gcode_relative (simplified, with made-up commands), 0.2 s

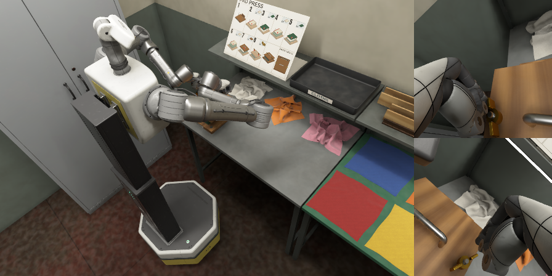R 532 -22 955, 0 0 -100, 99 16 0, 0, tips 23 48 87, 19 51 134, 7 47 80, -11 44 72. L 528 194 904, -1 0 -100, -84 -54 0, 0, tips 22 -48 87, 19 -51 134, 6 -47 81, -11 -43 72. Base. Camera -288 -924 2050, 38 53 -76, 70 -70 -14

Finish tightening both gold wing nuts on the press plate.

T2 G91 G1 X0.2 Y-0.5 Z-0.2 A-0.1 B-0.1 C-0.2 S0.0
T2 M100 (index) 0.2 -1.2 0.7
